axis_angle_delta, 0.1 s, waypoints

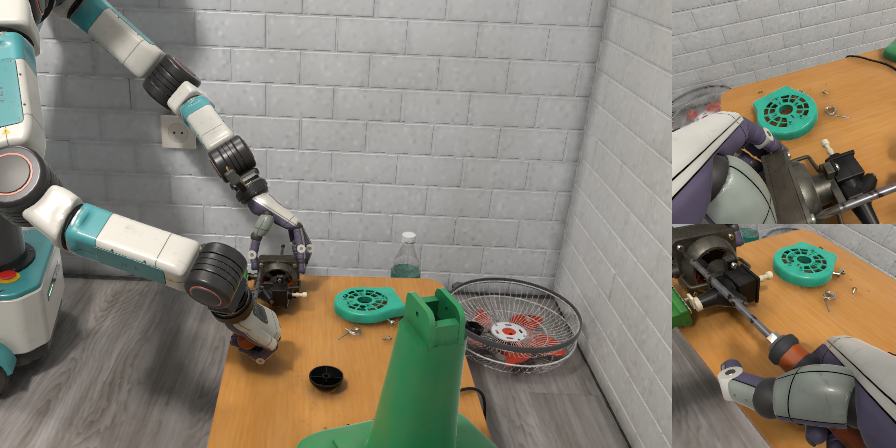R 505 -495 276, -31 31 -90, 95 21 -25, 0, tips 76 44 102, 19 32 74, 7 24 71, -7 17 65, -19 28 65. L 593 -308 331, -14 -45 -88, -98 16 8, 72, tips 10 -5 123, 23 -92 122, 5 -92 123, -10 -92 120, -28 -85 106. Camera 435 -1469 951, 20 89 -41, 98 -20 4

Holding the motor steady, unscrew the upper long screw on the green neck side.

right position: 0.0 0.0 0.0; rotation: -0.32 -0.86 0.40 0.7; thumb: 0.0 0.0 0.0; index: 0.0 0.1 -0.1; middle: 0.0 0.0 0.0; ring: 0.0 0.0 -0.3; little: 0.2 0.0 -0.2
left position: -0.3 0.2 -0.7; rotation: -0.38 -0.25 0.89 0.6; gripper: 5.8; thumb: 0.1 -4.7 -1.4; index: -0.2 3.4 -0.2; middle: 0.0 1.6 -0.1; ring: -0.2 0.7 0.1; little: 0.0 0.0 0.0
